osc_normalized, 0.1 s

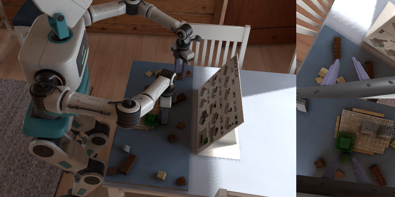R 496 -49 54, 0 0 -100, 5 100 0, 45. L 578 231 85, 0 0 -100, 57 -82 0, 45. Base. Camera 438 -1028 1224, -1 68 -73, 100 3 1

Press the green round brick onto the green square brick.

[0.009, -0.002, -0.013, 0.000, 0.000, -0.042, 0.29, 0.000, 0.000, 0.000, 0.000, 0.000, 0.000, 0.29, 0.000, 0.000, 0.000]
